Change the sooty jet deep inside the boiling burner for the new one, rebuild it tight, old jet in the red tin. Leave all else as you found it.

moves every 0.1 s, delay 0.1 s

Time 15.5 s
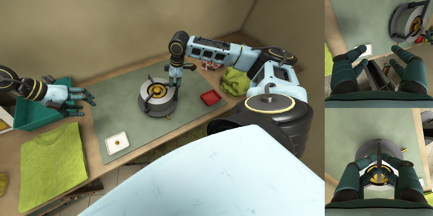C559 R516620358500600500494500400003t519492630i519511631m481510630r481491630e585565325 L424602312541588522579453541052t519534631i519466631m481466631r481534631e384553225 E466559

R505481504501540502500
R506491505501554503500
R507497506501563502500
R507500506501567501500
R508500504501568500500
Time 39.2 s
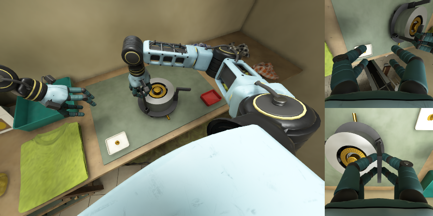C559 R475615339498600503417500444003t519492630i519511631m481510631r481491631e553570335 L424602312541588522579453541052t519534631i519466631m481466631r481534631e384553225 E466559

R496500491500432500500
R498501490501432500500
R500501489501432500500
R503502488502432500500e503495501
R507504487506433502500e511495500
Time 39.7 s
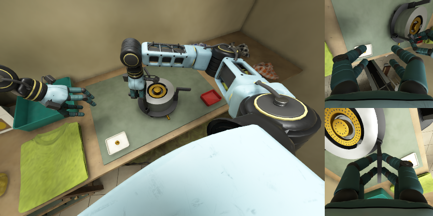C559 R474616336496600500501500400003t519492630i519511631m481510631r481491631e552569336 L424602312541588522578453541052t519534631i519466631m481466631r481534631e384553225 E466559

R511506487510435505500e523494499
R513507488511444508500e529498496
R512506489509456509500e529499495
R509503493506473506500t500528483i500459467
R505501496
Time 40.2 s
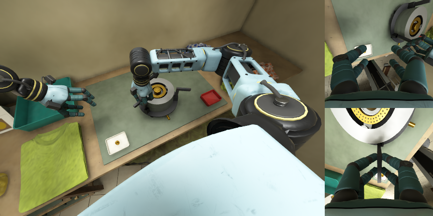C559 R477619331487599506577514437003t519492630i519511631m481510631r481491631e560567335 L424602312542588522578453541052t519534631i519466631m481466631r481534631e384553225 E466559

R502499498501496501500
R500499499
R500499499
hold
R501499499500500500500
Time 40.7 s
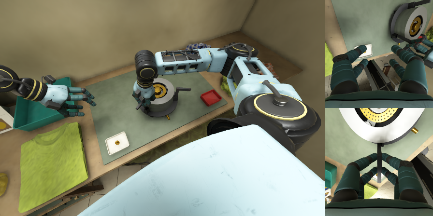C559 R478619330483598507583518447003t519492630i519511631m481510631r481491631e563567334 L424602312541588522578453541052t519534631i519466631m481466631r481534631e384553225 E466559

hold
R500501499500499499500
R501503499499499498500
R502503498
R503502498t500527483m500459467
R503502497
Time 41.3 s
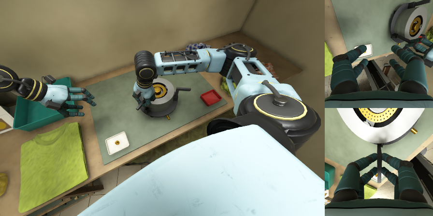C559 R478620330485599506584516447003t519492630i519511631m481510631r481491631e563567334 L424602312541588522578453541052t519534631i519466631m481466631r481534631e384553225 E466559

R503502497
R503502497
R503502498
R501502499499500499500
R498502501499500497500
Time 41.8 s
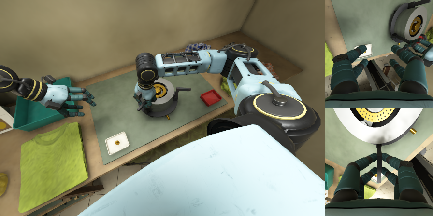C559 R479621330485599505584516447003t519492630i519511631m481510631r481491631e564568334 L424602312541588522578453541052t519534631i519466631m481466631r481534631e384553225 E466559

R496502502498500496500
R495502502498500496500
R496503502497500496500
R496503501497500496500
R497503501498500496500
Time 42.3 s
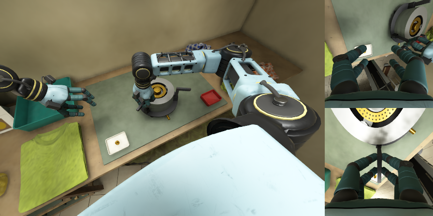C559 R478623331490600502584509447003t519492630i519511631m481510631r481491631e560568335 L424602312541588522579453541052t519534631i519466631m481466631r481534631e384553225 E466559

R496503501498500496500
R497504502498500496500
R497504502498500496500
R497505502498500497500
R497505501498500497500
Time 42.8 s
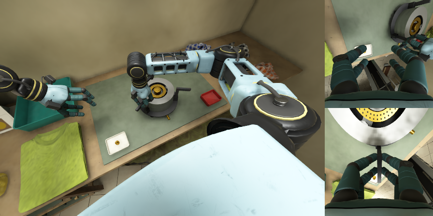C559 R476625332496600499585502447003t519492630i519511631m481510631r481491631e555569335 L424602312541588522579453541052t519534631i519466631m481466631r481534631e384553225 E466559

R498505500
R499505500499500498500
R500505500
R500505500
R500505499
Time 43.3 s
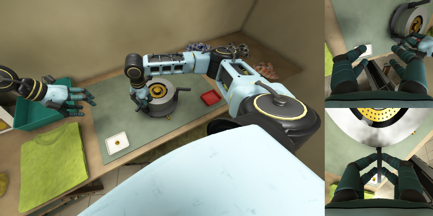C559 R475628332499600497585499447003t519492630i519511631m481510631r481491631e552570335 L424602312541588522579453541052t519534631i519466631m481466631r481534631e384553225 E466559

R501506499t500521489i500466477m500467477r500531479
R501504499t500507497i500487494m500487494r500512494
Rt500499500i500501500m500501500r500499500
Rt500497500i500503500m500503500r500497500
Rt500496500i500505500m500505500r500496500
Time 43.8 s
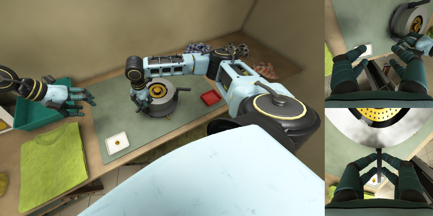C559 R475630332499600497585499447007t519490631i519513631m481512631r481489631e552571335 L424602312541588522578453541052t519534631i519466631m481466631r481534631e384553225 E466559

Rt500491500i500508500m500508500r500492500
Ri500505500m500506500
Rt500495500m500503500
Rt500499500r500498500
hold
hold
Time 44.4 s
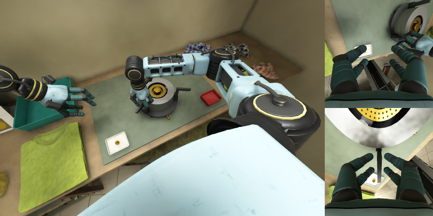C559 R475630332499600497585499447022t519481631i519519631m481519631r481481631e552571335 L424602312541588522578453541052t519534631i519466631m481466631r481534631e384553225 E466559

hold
R501484499 L512505507
R503471502499504499500t500494500i500506500m500506500r500494500 L525511517
R513467512497521496500t500485500i500515500m500515500r500485500 L540518528
R525475524494539493500 L550522537
R534488534491554492500 L557525541
R539498539488562492500e525495497 L559525543e536510552
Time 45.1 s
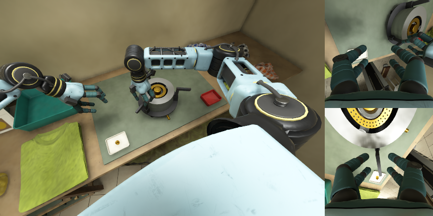C559 R479621336502600494573494432045t519469631i519530632m481530631r481470631e554568336 L434607320542588521579453541052t519534631i519466631m481466631r481534631e389555235 E466559

R541505540486565494500 L559526542e542510550
R542508540485566496500 L557525540
R542508540485565498500 L551523535
R542509540485565501500 L544519530
R542508539486565504500 L537517526
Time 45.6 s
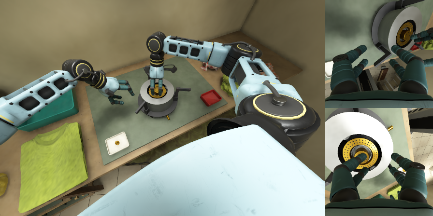C559 R495622352494596474490473404051t519466631i519534631m481534631r481466631e567567333 L458618337542589521579454541052t519534631i519466631m481466631r481534631e406560255 E466559

R542508537488564507500 L533515523
R537506532491555507500 L529514520
R529505525494544507500 L525511517
R517502515496527504500 L516507511
hold
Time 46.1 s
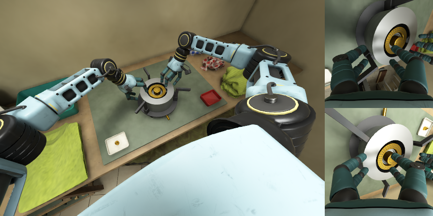C559 R510626367463589475426455449052t519466631i519534631m481534631r481466631e583565326 L471625347541589521579454541052t519534631i519466631m481466631r481534631e421564264 E466559

R501499501500504501500
hold
R500500498
hold
hold
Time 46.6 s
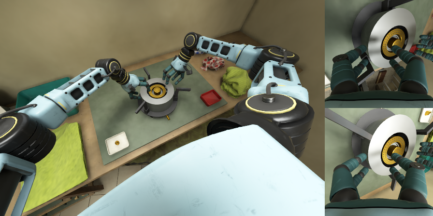C559 R512626369458588479422453459052t519466631i519534631m481534631r481466631e585565324 L473626349541588522579453541052t519534631i519466631m481466631r481534631e425564266 E466559

R499506497 L501507499
R498513496 L501514499
R498518496 L502519499
R497519497 L503519499
R495514496 L505514501
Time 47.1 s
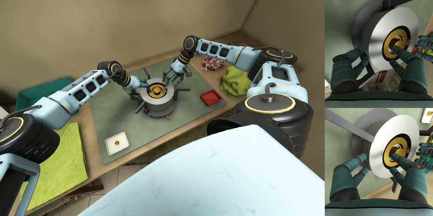C559 R511629369458588479422453459052t519466631i519534631m481534631r481466631e585566324 L474629350541588522579453541052t519534631i519466631m481466631r481534631e426566266 E466559

R492508494 L508508502
R490503493e495500504 L510503503
R489500493 L510500503
R492499494 L508499502
hold
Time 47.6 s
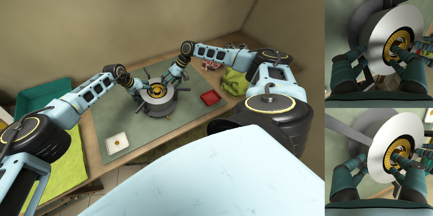C559 R509633368458588479422453459053t519465631i519534631m481534631r481464631e583567325 L476633351541589521579454541054t519534631i519464631m481464631r481534631e431568267 E466559

Rt500505500i500494499m500494500r500507500 Li500505500m500505500
Rt500508499i500490498m500491499r500512499 Li500507500m500507500
Li500508500m500509500
R496500497499500501500 Li500509500m500510500
R495495497i500498500 L503495499i500511499m500511499
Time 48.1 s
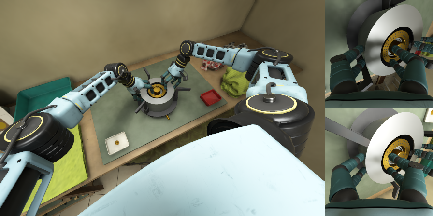C559 R508633367459589479421454459047t519463631i519526630m481527631r481462631e583566325 L477633352540589521579455541058t519534631i519461631m481460631r481534631e433568268 E466559

R495485497 L504486499m500512499
R495475497 L504476499501500498500i500512499m500513499
R496469496 L504469498i500514499m500514499
R496467495t500506500i500502500m500501500r500509499 L504466497i500515499m500515499
R497466495t500505500i500504500m500503500r500507499 L504466498m500516499
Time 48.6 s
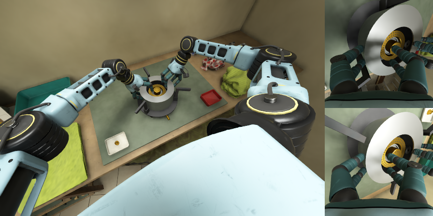C559 R508627367459589479421454459045t519463631i519525630m481525630r481462631e584564324 L477627351540589521579454541058t519534631i519461631m481460631r481534631e430565267 E466559

R496465496t500504500i500505501m500504500r500506500 L504464499i500516498m500517498
R496462496r500506500 L504462499i500516498m500517498
R496455497t500509500i500497500m500498500r500512500 L504455499i500516498m500517498
R495446496r500514499 L503446498i500515498m500517498
R487443496 L496442498i500515498
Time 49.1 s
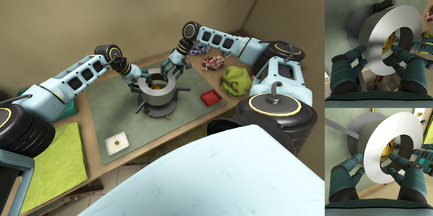C559 R508613367459589479421454459053t519460631i519528631m481528630r481459631e586561324 L477613351540589521579454541054t519534631i519465631m481464631r481534631e427558267 E466559

R474447495 L483446497
R457463495 L467462498
R443483495e460505521 L453483498m500516498
R435500494e454508521 L444501497
R432510492e453508518 L441510495m500516497
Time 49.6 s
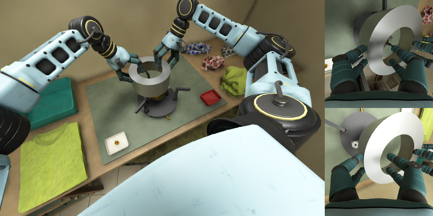C559 R498595367459589479421454459049t519460631i519525630m481526630r481460631e578560330 L466595351540589522579454541053t519534631i519466631m481465631r481534631e421550266 E466559

R433513487 L442514490m500517497
R434514481 L444514484i500515497
R436514474 L446514477
R438514468m500499500 L448514471
R441515463 L450516467
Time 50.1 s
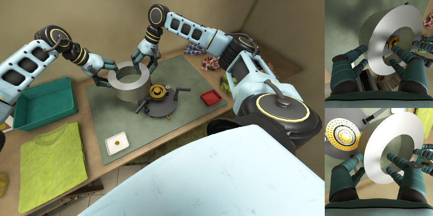C559 R473601363460589479421454459049t519460631i519525630m481526630r481460631e560563335 L441601347541589522579454541052t519534631i519467631m481466631r481534631e409553258 E466559

R444518460 L453519464i500513498
R449525460e466512499 L459526465
R455535464 L465535468m500515498
R465545470 L474546475
R475554479 L485555483
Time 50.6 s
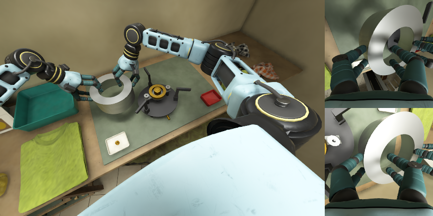C559 R452611350460589479421455459049t519460631i519525630m481525630r481460631e547568336 L421611333541589522579454541051t519534631i519467631m481467631r481534631e396559244 E466559

R485559486 L494559491
R492560491 L501560496i500512499
R495553493 L505553499
R497541495 L506542499m500514498
R496526495 L506527500
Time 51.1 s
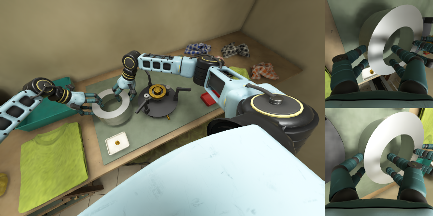C559 R447635345460589479421454459049t519460631i519525630m481525630r481460631e542578332 L415634329541589521579454541052t519534631i519467631m481467631r481534631e396569242 E466559

R496514496 L506514500
R500505498t500505500r500507500 L502505499t500505500i500506499m500509499r500505500
R507502501t500499500r500499500e504499501 L497501496i500505500m500508500
R510501503t500496500i500502500m500502500r500496500 L494500495i500504500m500507500
R509501504t500495500i500503500m500503500r500495500 Li500503500m500505500
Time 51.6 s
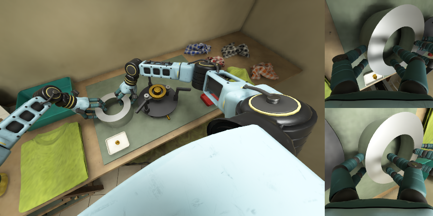C559 R447642345459589479421454459047t519462631i519525630m481525630r481461631e541581331 L414642329541589522579454541055t519538631i519467631m481467631r481537631e398573243 E466559

Rt500498500i500511500m500511500r500498500 L497499497i500496500m500501500
Rt500503500i500512501m500512501r500502500 Li500493500m500494500
Ri500510501m500510501 Li500492500m500491500
L500499498m500491500
R501497499i500503500m500503500 L500497498
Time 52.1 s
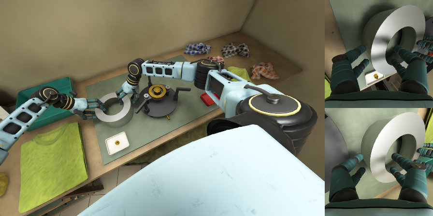C559 R449642346458588479422453459060t519460631i519536631m481536631r481459631e543580332 L413642328542588522578453541059t519539631i519464631m481467631r481539631e397573242 E466559

R501486499 L497486496
R503472499500502499500t500494500i500507500m500507500r500495500 L492472493e490485494
R510458501501510497500t500482500i500518500m500518500r500483500 L487456485499500501500e482475485
R521452504502521494500t500479500i500521500m500521500r500479500 L484447475499500503500e477472477
R535461507503535489500r500484500 L486447461497500505500e474470464
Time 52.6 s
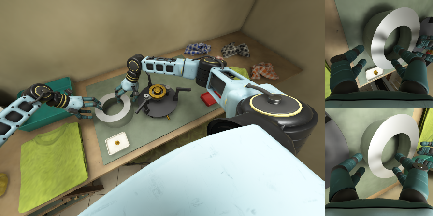C559 R450635346459589480420454462075t519454632i519545632m481545631r481455631e545577333 L410635326541588522578453541062t519539631i519461631m481461631r481539631e394569238 E466559

R547475510502547485500 L488452450496500507500e475472456
R554488513500555483500 L491459441495500509500
R556495515498559482500 L492464436494501510500
R557499516495560482500m500501500 L493468434493501510500
R557501517492560483500 L494469434493501510500
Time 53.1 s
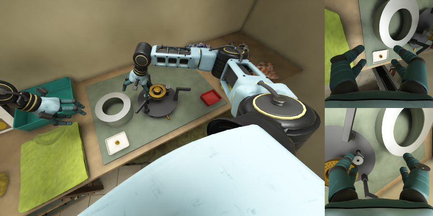C559 R468624352473596505406472519105t519439631i519560631m481560631r481439631e558569335 L405615306531593518583464543062t519539631i519461631m481461631r481539631e383557220 E466559

R556505516490558485500 L494469434493500510500
R553510515488554487500e511497498 L494469433493500510500
R540517511490540490500 L494469433493500511500
R525520507494525494500 L494469434493500511500
R511517503 L494469435493500511500
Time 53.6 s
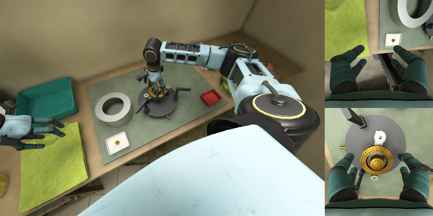C559 R490627359497600502445497584105t519439631i519560631m481561631r481439631e565568334 L402603279517598510587480545062t519539631i519461631m481461631r481539631e381550197 E466559

L494471437493500510500
L495476447494500508500
R501500499 L496482459495500506500
L498489476
hold
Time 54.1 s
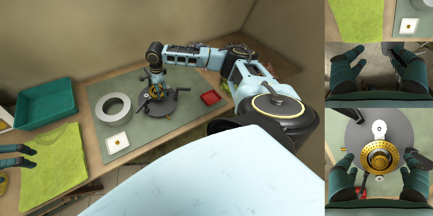C559 R493632360500600500454500589105t519439631i519560631m481561631r481439631e565569334 L399592255503600503588496546062t519539631i519461631m481461631r481539631e385549179 E466559

L500498496
hold
hold
hold
R501508500
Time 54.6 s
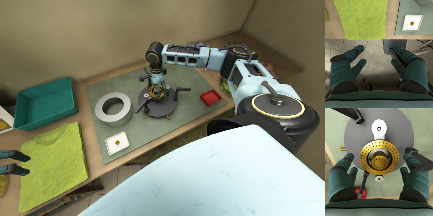C559 R493632360500600500454500589105t519439631i519560631m481561631r481439631e565569334 L399590252502600501589498546062t519539631i519461631m481461631r481539631e386549177 E466559

R501516501
R500516501
R500510500
hold
hold
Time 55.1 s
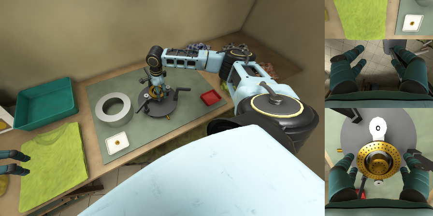C559 R493636360500600500454500589105t519439631i519560631m481561631r481439631e564571333 L399590252502600501589498546062t519539631i519461631m481461631r481539631e386549177 E466559

hold
Rt500506500i500495500m500494500r500506500
Rt500506501i500496501m500496501r500505501
Rt500514502i500478503m500478503r500522503
Rt500504500i500496500m500496500r500504500
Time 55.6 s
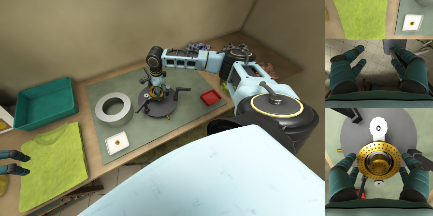C559 R493637360500600500454500589096t519445632i519556632m481557632r481443632e564571333 L399590252502600501589498546062t519539631i519461631m481461631r481539631e386549177 E466559

Rt500499499i500504499m500504499r500498499
Rt500510501i500484501m500484501r500517501
Rt500525500i500461498m500461498r500540498
Rt500535497i500446491m500446491r500553491
hold
hold
Rt499532497
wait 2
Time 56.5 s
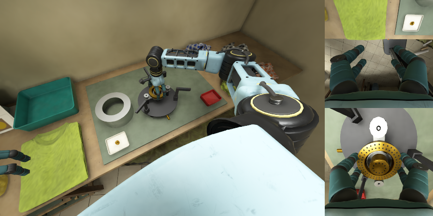C559 R493637360500600500454500589085t519450632i519552632m481552632r481450633e564571333 L399590252502600501589498546062t519539631i519461631m481461631r481539631e386549177 E466559

R501500500
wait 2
R501490500
R502479501
R505465508
R511458517
R522468532
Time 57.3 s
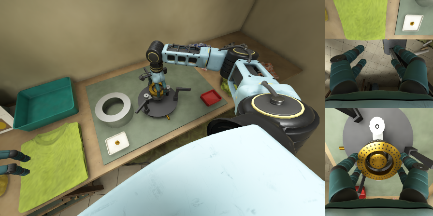C559 R494630361500600500454500589085t519450632i519552632m481552632r481450633e565569333 L399590252502600501589498546062t519539631i519461631m481461631r481539631e386549177 E466559

R533484545
R544499551
R553505549
R561507538e523492493
R567510527
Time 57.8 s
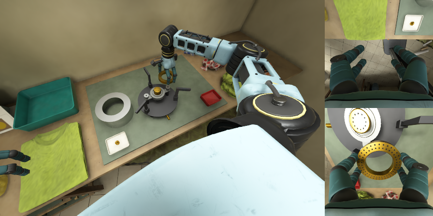C559 R509625380500600500454500589085t519450632i519552632m481552632r481450633e569566333 L399590252502600501589498546062t519539631i519461631m481461631r481539631e386549177 E466559

R566519516
R559532510
R541549505
R524560502
R509564500
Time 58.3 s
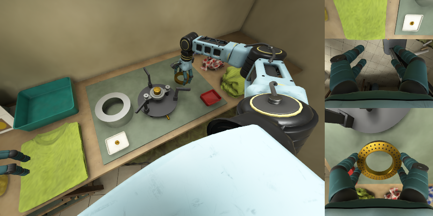C559 R532638387500600500454500589085t519450632i519552632m481552632r481450633e579565329 L399590252502600501589498546062t519539631i519461631m481461631r481539631e386549177 E466559

R503559499
R500547498
R499533498
R499518498
R499509498t500524499i500459496m500459496r500539496
